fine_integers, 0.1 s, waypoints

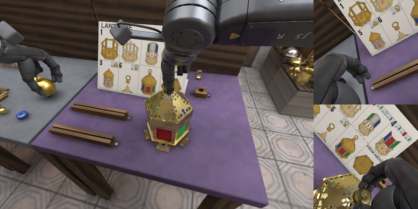R 516 20 203, 0 1 -100, 99 10 0, 22, tips 16 28 124, 24 65 125, 7 65 125, -10 43 56, -22 41 51. L 494 361 204, 0 0 -100, -100 0 0, 48, tips 15 -15 125, 24 -78 126, 6 -78 125, -10 -41 66, -22 -39 59. Base. Head 6 32. Camera 189 12 451, 71 9 -70, 11 -99 -2
51562,1964,20313,-21027,-23294,-70,2151,1572,2817,12411,2361,6469,12501,673,6467,12506,-1009,4310,5562,-2204,4146,5071,49399,36149,20392,-22260,22166,-11,4770,1477,-1536,12455,2385,-7807,12552,624,-7806,12537,-976,-4055,6586,-2161,-3878,5934,0,0,0,1133,5603

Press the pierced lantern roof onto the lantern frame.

51486,1951,19153,-21017,-23295,-44,710,1737,5361,11477,2164,5184,12078,551,5171,11973,-1021,4336,5552,-2155,4151,5106,49374,36125,20370,-22346,22096,36,4765,1543,-1596,12445,2383,-7753,12549,620,-7757,12536,-979,-4059,6553,-2158,-3906,5856,-1,-28,5,1143,5619
